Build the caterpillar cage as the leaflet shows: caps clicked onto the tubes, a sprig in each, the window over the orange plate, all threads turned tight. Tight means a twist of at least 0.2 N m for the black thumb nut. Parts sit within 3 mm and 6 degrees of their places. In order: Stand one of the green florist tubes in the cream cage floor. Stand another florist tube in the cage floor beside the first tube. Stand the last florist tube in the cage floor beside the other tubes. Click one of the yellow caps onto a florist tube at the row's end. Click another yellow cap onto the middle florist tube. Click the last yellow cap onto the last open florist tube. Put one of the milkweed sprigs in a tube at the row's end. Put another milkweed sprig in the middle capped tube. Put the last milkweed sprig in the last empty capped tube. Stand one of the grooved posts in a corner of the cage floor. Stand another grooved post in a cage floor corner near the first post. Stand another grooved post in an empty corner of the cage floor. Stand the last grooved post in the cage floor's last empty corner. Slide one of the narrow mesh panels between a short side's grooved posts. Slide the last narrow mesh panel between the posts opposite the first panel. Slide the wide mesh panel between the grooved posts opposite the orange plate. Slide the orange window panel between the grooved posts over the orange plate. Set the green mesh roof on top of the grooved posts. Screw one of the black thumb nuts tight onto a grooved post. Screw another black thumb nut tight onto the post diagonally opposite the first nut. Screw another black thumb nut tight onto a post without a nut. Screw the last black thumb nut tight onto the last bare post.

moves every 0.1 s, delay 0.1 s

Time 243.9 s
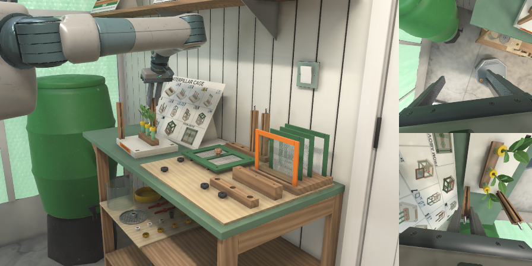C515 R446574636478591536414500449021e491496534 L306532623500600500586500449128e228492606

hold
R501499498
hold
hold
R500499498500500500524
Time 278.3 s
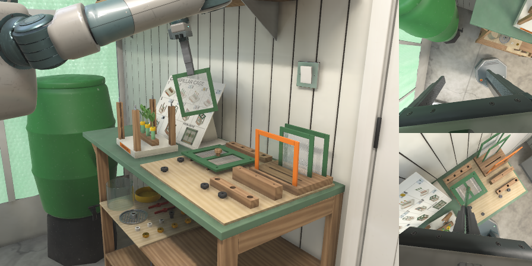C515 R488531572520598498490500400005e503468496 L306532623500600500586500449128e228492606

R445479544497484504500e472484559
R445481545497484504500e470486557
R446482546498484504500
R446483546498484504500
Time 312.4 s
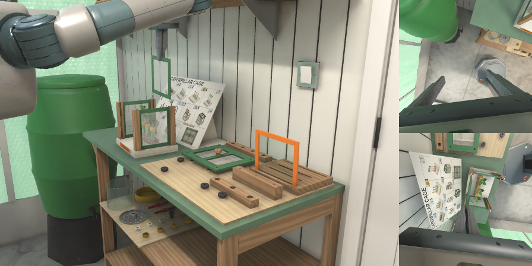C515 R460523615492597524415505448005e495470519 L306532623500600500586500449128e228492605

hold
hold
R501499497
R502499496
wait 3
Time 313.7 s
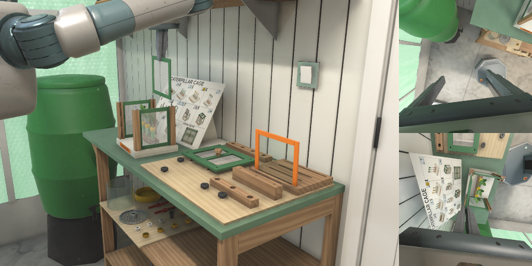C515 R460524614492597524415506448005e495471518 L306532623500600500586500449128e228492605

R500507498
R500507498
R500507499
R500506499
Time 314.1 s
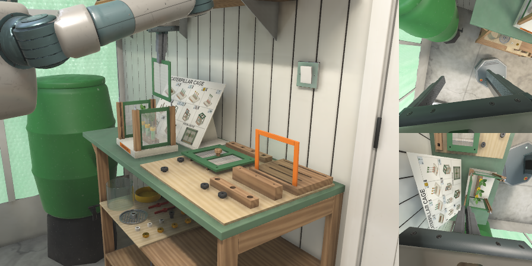C515 R460526614492597524415505448005e496472518 L306532623500600500586500449128e228492605

R500506500
R500506499
R500506499e499501502
R500506498
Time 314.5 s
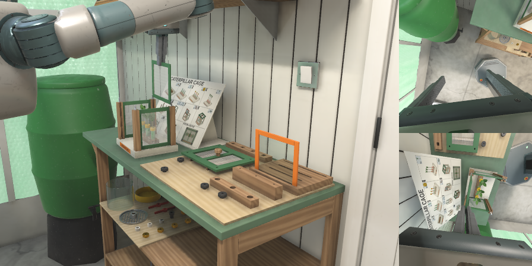C515 R460528614492597524415505448005e496473519 L306532623500600500586500449128e228492605

R501504496
R502504496
R502505496
R501506498
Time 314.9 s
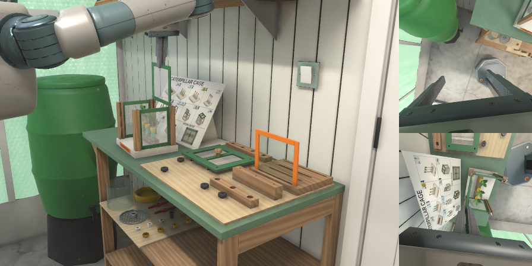C515 R460530614492597524415506448005e496473518 L306532623500600500586500449128e228492606

R500506499
R500505500
hold
hold
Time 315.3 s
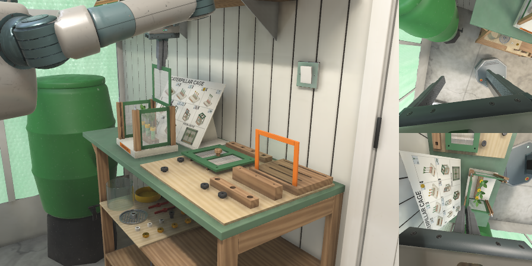C515 R460532614492597524415505448005e496474518 L306532623500600500586500449128e228492606

hold
hold
R499508499499500499500
R498517501498500499500
R498527502497500498500
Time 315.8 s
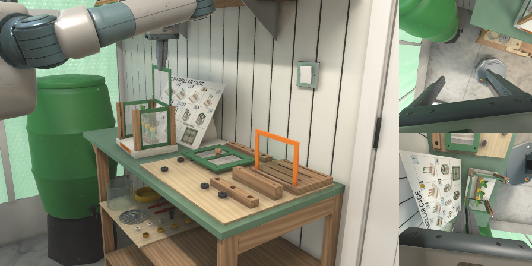C515 R460534614492597523415506448005e496475519 L306532623500600500586500449128e228492606

R498531502
R499533501
R500534499
R500534498
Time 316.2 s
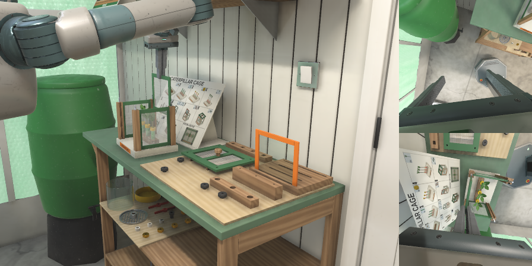C515 R459544615494598521415506448005e496480522 L306532623500600500586500449128e228492606

R501535498
R500535498
R500535499e501517504
R500534499
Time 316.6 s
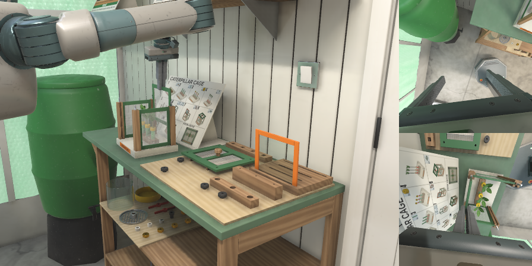C515 R459556615494598521415506448005e497486522 L306532623500600500586500449128e228492606

R500534498
R500531498
R500527498
R500518498
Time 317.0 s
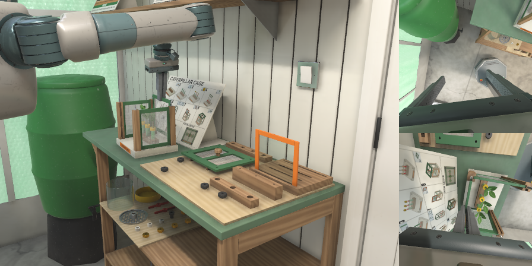C515 R459566615494598521415506448005e497491523 L306532623500600500586500449128e228492605

hold
hold
hold
hold
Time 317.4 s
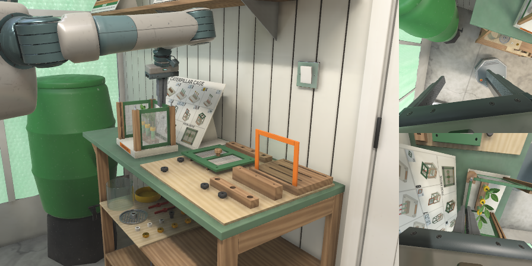C515 R459570615494598521415506448005e497492523 L306532623500600500586500449128e228492605

hold
R501499499
hold
hold
R500499499
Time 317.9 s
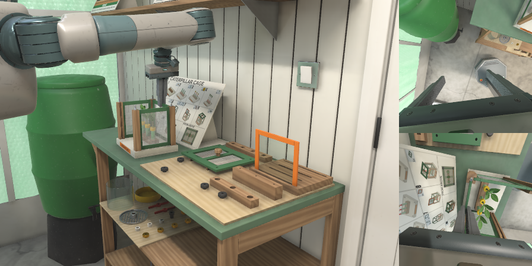C515 R459570615494598521415506448005e497492523 L306532623500600500586500449128e228492605

hold
hold
R500499499500500500521
hold
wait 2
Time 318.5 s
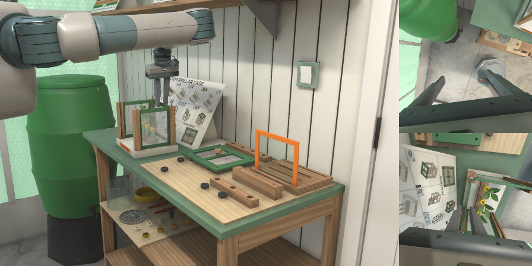C515 R459570615494598521415506448026e497492523 L306532623500600500586500449128e228492605

hold
hold
R500488498
R501477497
R506468493
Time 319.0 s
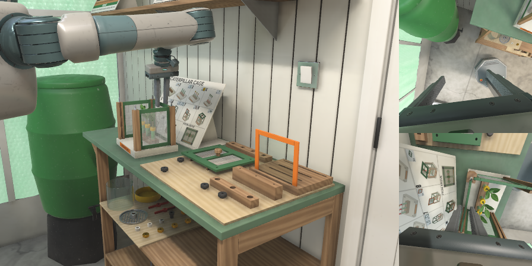C515 R459569615494598521415506448026e497491523 L306532623500600500586500449128e228492605

R512467485499500500500
R523471473498500500500
R533478461497500499500e516489465
R543486451497500499500e520492454
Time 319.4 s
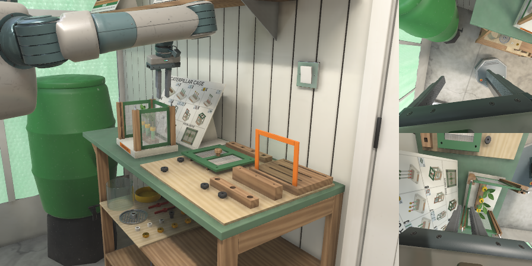C515 R463559611494598520415505448026e501486516 L306532623500600500586500449128e228492605

R548492445497500499500e521497449
R551496443496500499500e520500446
R551499442496499499500e518504446
R551501442496499498500e515504447
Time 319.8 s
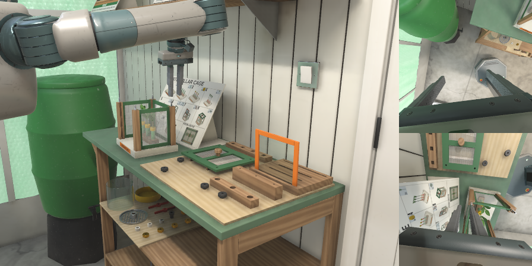C515 R479556594495598517415505448026e507486498 L306532623500600500586500449128e228492605

R552501442496499498500e513505445
R552501443e510505447
R552502443497500498500
R551504443497500498500
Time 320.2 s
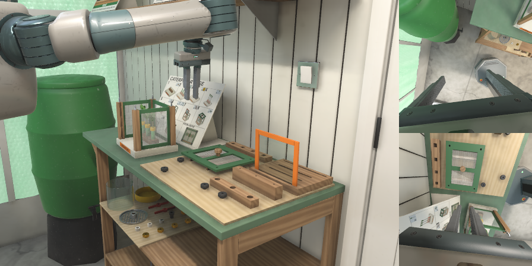C515 R496557576497599513416504447026e511487480 L306532623500600500586500449128e228492605

R551504443497500498500
R552505443497500499500
R552505443497500499500
R551506443497500498500
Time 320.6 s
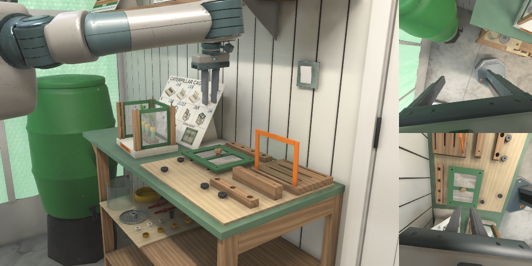C515 R513558558498599511416504446026e512491463 L306532623500600500586500449128e228492606

R551506443497499498500e497508461
R551506443497499498500e496506464
R551505443497499498500
R551504443497500498500
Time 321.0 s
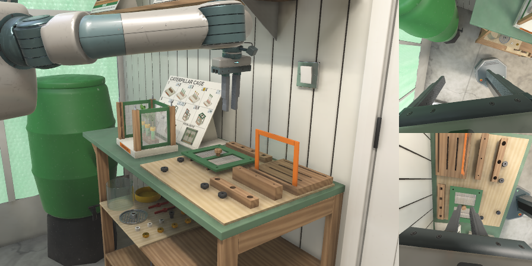C515 R530560540500600508416504446026e511494450 L306531623500600500586500449128e228492606

R550504443497500498500
R549504444497500498500
R547503447497500498500
R541504454
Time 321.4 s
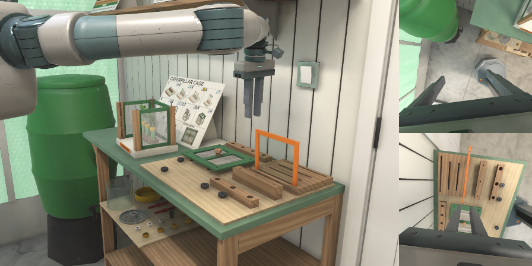C515 R546562522501600505416504445026e509497440 L306532622500600500586500449128e228492606

R533506463498499498500
R524511473
R516514481498499499500
R509512489
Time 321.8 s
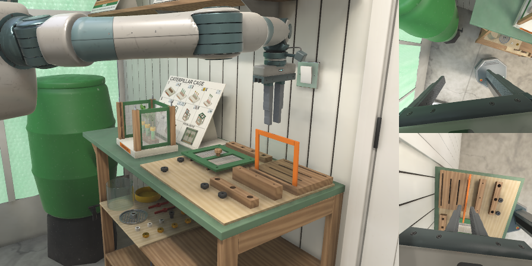C515 R557565510502600503417504444026e508498437 L307531622500600500586500449128e228492606

hold
hold
hold
hold
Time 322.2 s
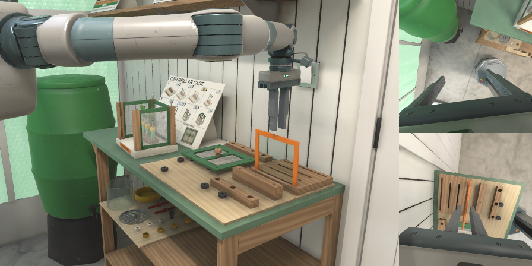C515 R559567508502600502417503444026e508499437 L307532623500600500586500449128e228492606

hold
hold
R498498500
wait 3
R498507499
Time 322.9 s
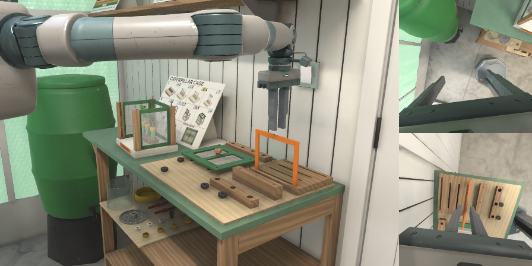C515 R558567509502600502417503444026e508499437 L307532623500600500586500449128e228492606

R497515498
R497521498
R498520498
R498514499
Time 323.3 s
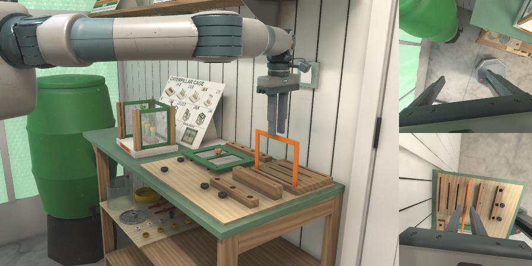C515 R558573508502600502417503444026e508500437 L307531622500600500586500449128e228492606

hold
hold
R499500499500500499474
R499499499
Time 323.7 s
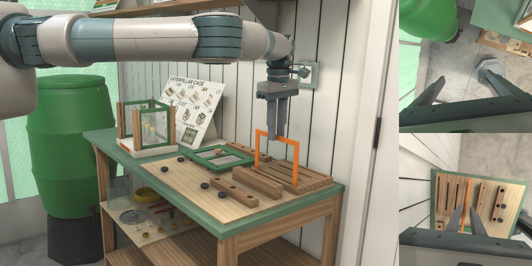C515 R558575508503600502417503444015e508500436 L307531623500600500586500449128e228492606

hold
hold
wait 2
R499491500
R499482499e500494502
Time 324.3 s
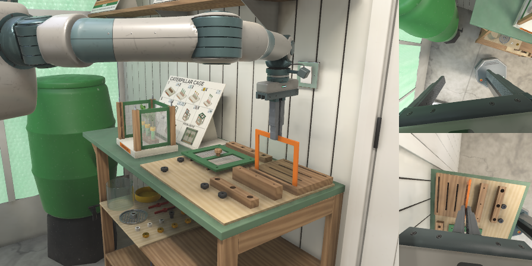C515 R558575508503600502417503444005e508500436 L307532623500600500586500449128e228492606

R498474499e500492501
R497471499
R492469502
R484468506501501500500
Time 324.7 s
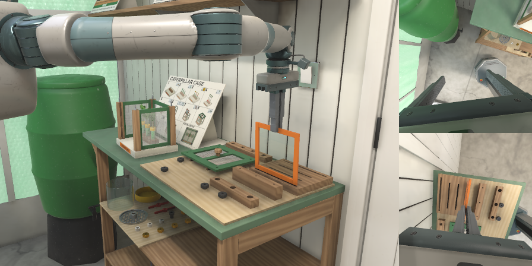C515 R557566508503600502417504444005e508498435 L307532622500600500586500449128e228492606

R471470514
R457474522502501499500
R446478529
R439480533502501500500
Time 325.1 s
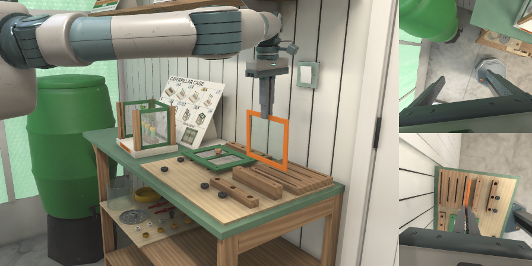C515 R546558514505600503416506445005e508497434 L307531622500600500586500449128e228492606

R437480535502501500500
R437478537502501501500e505489519
R438476538e506484525
R439473538501501502500e506480529
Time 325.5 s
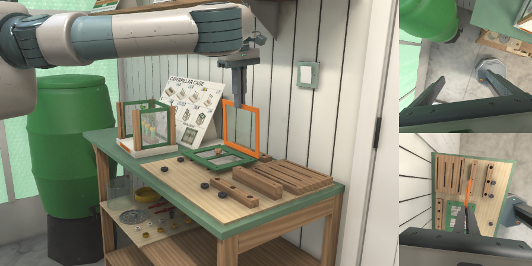C515 R526551526505600505416507446005e509494439 L306531623500600500586500449128e228492606

R440472538
R440471538500501502500
R441470538
R441470539500500502500
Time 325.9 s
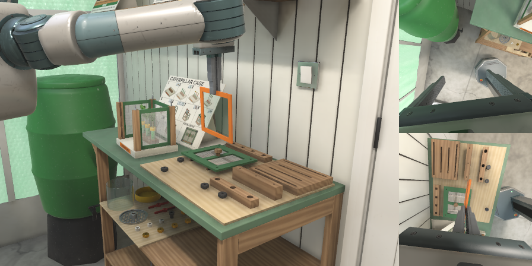C515 R507542538504600505415506447005e511488451 L306532623500600500586500449128e228492606

R442471539500500502500
R442471539501501502500e499474551
R441473539500501502500e496471553
R441475540501501502500e493471555
